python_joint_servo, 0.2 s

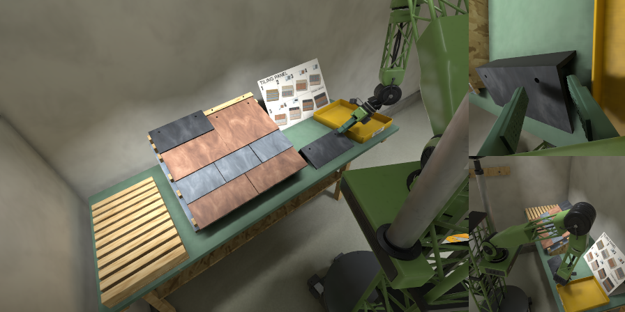R joints 13 53 140 95 42 -150, 577 45 9, 4 68 -74, 61 -60 -52, 54. Torso joints 721. Camera -305 511 712, 75 6 -65, -5 -99 -15
arm.servo_j([0.230, 0.929, 2.444, 1.662, 0.736, -2.620])
arm.gripper.move(0.054)
torso.move(0.721)

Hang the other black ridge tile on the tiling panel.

arm.servo_j([0.207, 0.954, 2.443, 1.713, 0.745, -2.658])
